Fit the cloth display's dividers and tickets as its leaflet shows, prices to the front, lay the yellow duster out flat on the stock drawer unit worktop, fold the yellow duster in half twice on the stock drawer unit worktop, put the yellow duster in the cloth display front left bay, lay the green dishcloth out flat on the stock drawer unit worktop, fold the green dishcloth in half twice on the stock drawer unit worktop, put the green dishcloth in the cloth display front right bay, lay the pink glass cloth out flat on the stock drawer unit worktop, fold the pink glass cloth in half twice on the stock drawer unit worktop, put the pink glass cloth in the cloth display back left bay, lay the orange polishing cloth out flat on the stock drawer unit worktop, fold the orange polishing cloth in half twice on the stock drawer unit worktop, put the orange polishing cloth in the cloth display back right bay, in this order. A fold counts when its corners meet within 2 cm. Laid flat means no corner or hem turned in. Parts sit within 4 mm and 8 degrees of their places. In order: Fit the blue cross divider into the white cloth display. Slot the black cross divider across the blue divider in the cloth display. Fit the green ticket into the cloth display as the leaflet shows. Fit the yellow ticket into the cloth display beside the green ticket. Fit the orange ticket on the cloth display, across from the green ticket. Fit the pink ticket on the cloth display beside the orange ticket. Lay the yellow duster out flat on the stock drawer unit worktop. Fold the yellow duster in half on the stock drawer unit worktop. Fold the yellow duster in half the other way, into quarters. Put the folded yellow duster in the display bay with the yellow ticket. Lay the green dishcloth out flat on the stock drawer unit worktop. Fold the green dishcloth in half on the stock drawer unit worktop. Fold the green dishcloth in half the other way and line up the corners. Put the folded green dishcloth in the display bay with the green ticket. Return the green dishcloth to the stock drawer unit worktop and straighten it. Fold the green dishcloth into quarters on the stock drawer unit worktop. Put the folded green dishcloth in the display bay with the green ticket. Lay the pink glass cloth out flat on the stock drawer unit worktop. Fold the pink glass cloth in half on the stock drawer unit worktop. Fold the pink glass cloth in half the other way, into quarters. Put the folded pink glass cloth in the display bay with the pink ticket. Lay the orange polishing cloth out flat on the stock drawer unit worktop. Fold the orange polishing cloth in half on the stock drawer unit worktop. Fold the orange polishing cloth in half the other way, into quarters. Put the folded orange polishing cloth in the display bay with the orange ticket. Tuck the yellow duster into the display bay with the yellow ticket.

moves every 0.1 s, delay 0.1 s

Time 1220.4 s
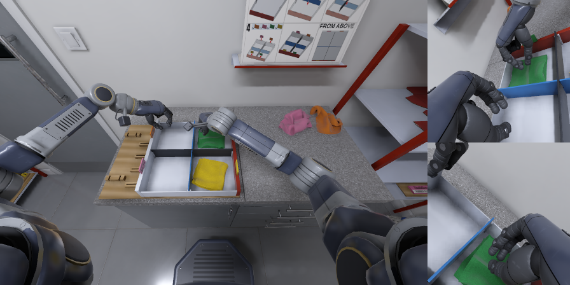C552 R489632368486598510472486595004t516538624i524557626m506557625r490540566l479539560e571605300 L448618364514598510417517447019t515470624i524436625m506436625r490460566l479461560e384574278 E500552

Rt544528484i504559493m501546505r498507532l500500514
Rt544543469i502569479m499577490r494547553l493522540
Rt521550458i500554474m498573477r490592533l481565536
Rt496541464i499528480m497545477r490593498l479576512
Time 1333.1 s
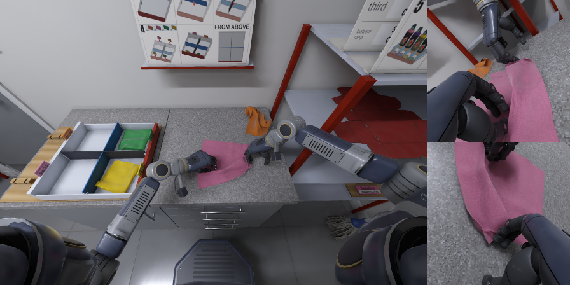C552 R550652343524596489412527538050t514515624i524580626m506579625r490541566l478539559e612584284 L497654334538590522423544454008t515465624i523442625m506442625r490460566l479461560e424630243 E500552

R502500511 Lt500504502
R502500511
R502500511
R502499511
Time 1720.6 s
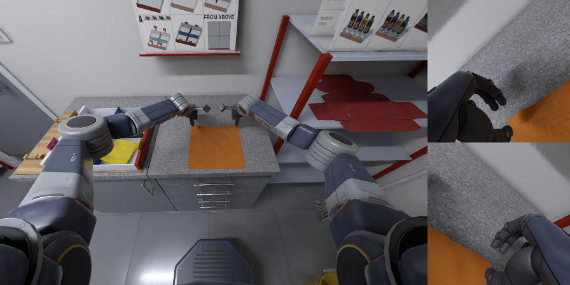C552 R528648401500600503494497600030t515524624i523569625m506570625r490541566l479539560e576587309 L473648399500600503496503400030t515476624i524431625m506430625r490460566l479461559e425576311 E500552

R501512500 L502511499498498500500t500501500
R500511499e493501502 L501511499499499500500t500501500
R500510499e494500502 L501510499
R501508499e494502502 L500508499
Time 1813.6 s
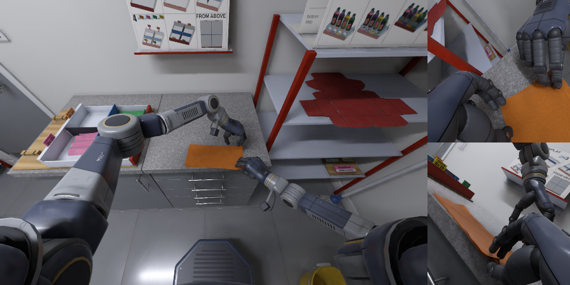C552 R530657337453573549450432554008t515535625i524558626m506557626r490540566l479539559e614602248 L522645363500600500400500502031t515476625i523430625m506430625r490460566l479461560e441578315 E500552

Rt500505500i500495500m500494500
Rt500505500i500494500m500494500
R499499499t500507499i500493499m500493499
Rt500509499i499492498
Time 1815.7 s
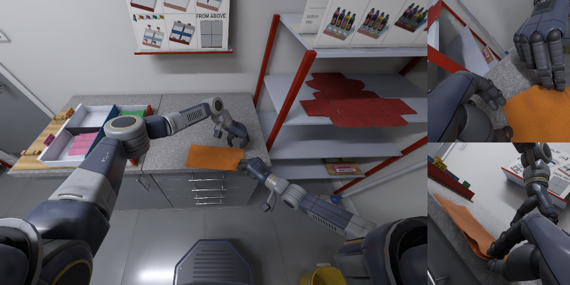C552 R530657336453573549450432554000t515537626i525552626m508552627r490542556l478542551e614602248 L527648360500600500400500506031t515476625i523430625m506430625r490460566l479461560e445579315 E500552

L510505493
L509505493500502499500
L507507494
L505509495501501500500
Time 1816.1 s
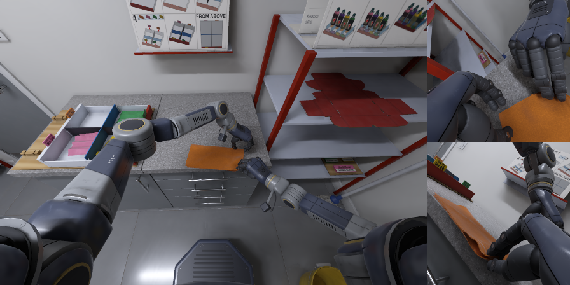C552 R530657336453573549450432554000t515537626i525552626m508552627r490543556l478542551e614602248 L532651358501600500400501509031t515476625i523430625m506430625r490460566l479461560e449581314 E500552

L503511497
L501512498500500500500
L500509498
L499505499
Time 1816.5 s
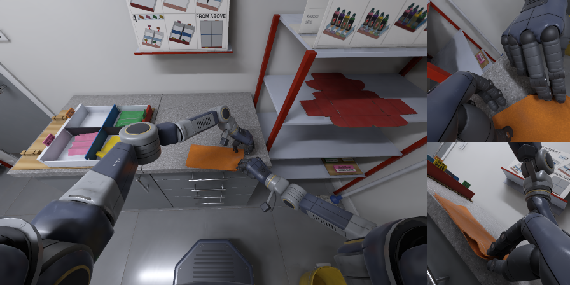C552 R530657336453573549450432554000t515537626i525552626m508552627r490543556l478542551e614602248 L533656357501600500400501509031t515476625i523430625m506430625r490460566l479461560e452584313 E500552

L499502499
hold
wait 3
L499500499
L499502499
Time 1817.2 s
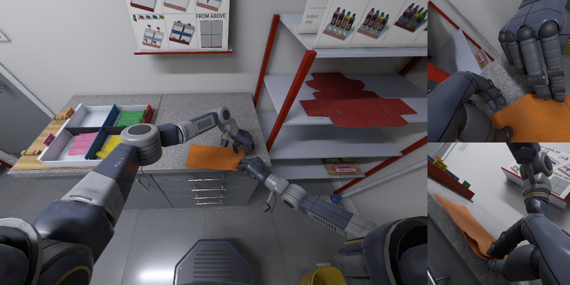C552 R530657336453573549450432554000t515537626i525552626m508552627r490543556l478542551e614602248 L533656357500600500400500509031t515476625i523430625m506430625r490460566l479461560e452584313 E500552

hold
L498503498t500498500i500501500m500502500
Lt500496499r500500499
Lt500499500m500501500
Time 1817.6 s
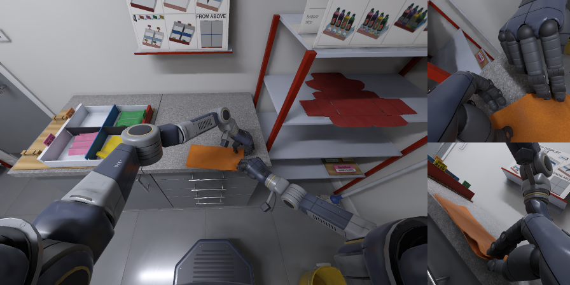C552 R530657336453573549450432554000t515537626i525552626m508552627r490543556l478542551e614602248 L533657358500600500400500509030t515476625i523431625m506431625r490460566l479461560e452585313 E500552

L499502499t501495499i500501500m500502499
Lt501488498i500505499m500505498r500500498l500500498
Lt502481495i499508498m500508497r500500497l501500497
Lt502482495i499509498m500508498
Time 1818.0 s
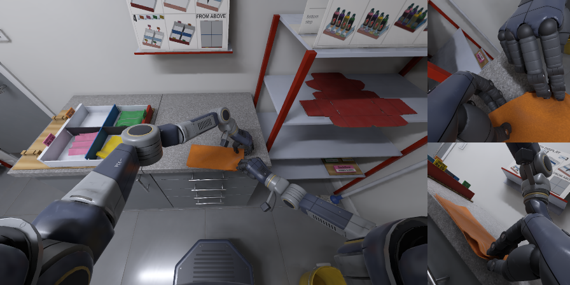C552 R530657336453573549450432554000t515537626i525552626m508552627r490543556l478542551e614602248 L533657358500600500400500509014t516465622i523436624m506436623r490460564l479461558e453585313 E500552

Lt501488496i499507498m500506498r500500497l501499497
L499500499m500505499r500500497
L499501499i500503500l500500498
Lt500498500m500502500r499500497l500500498
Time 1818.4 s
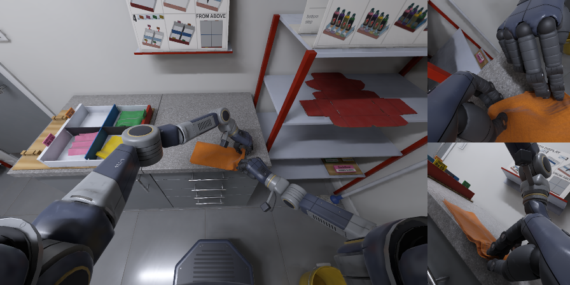C552 R530657336453573549450432554000t515537626i525552626m508552627r490543556l478542551e614602248 L533657357501600500400501509001t517457620i522441623m506441622r491460561l479460555e453585313 E500552

Lt499501501i500501501m500501501l500500498
L499502498t499503502i501500501m500500501r500499497l500499498
Lt499504502i501499501r500499498l500499498
Lm500500501r500498499l500499499
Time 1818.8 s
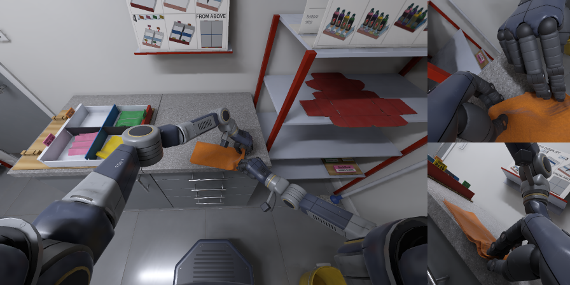C552 R530657336453573549450432554000t515537626i525552626m508552627r490543556l478542551e614602248 L533657357501600500400501509002t516459622i523442624m506441624r490459557l479459552e453585313 E500552

L498503499t500500501i500500501m500502500
Lt500499500
L498502499t500493498i500503499m500505498
Lt501488495i499506498m499507497r500499499
Lt501487495m499507497l500499499
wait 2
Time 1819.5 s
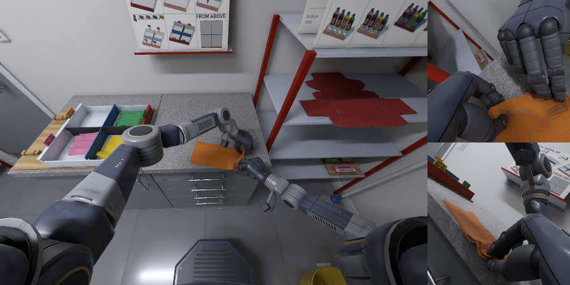C552 R530657336453573549450432554000t515537626i525552626m508552627r490543556l478542551e614602248 L533657358501600500400501509000t516458622i523443624m506443624r490457556l478458551e453585313 E500552

Li499507497m500507497
hold
Li499507498
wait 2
Lt501487495
Lm500507497
Lr499500499
R499497500500499498500 L497501499i499507497
R499493500500498496500 L497498499500499500500
R500490500499497493500 L497495499500497500500i499508497
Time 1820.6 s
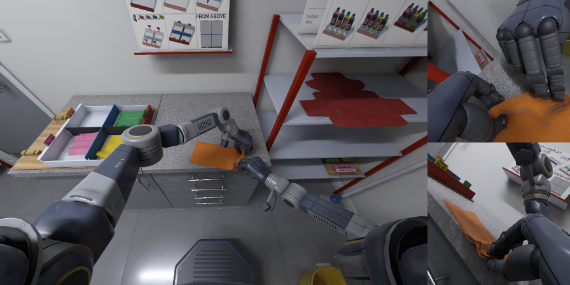C552 R530656336455575549448433553000t515537626i525551626m508552627r490543556l478542551e615601249 L533657357501600500400501509000t516458622i523443624m507444624r489457556l478458551e452585313 E500552

R501488501499495491500 L497492500500496499500
R501490502499494490500 L497493502500495499500
R500494504500494490500 L497496505500494499500m499507497
R501496506500494489500 L497497507500494498500
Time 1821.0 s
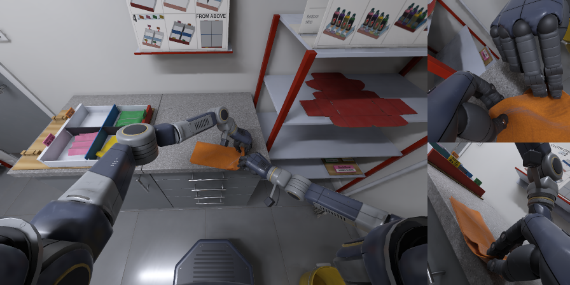C552 R531652338462581544434443549000t515537626i525551626m508552627r490543556l478542551e619592256 L532655359502600500400502501000t516458622i523443625m507444624r489457556l478458551e449584313 E500552

R501496506500493489500 L497498507501494498500
R501497506500493489500 L498498506501494498500
R501498506501494489500 L498498506500494499500
R501498506501494490500 L498498505500494499500
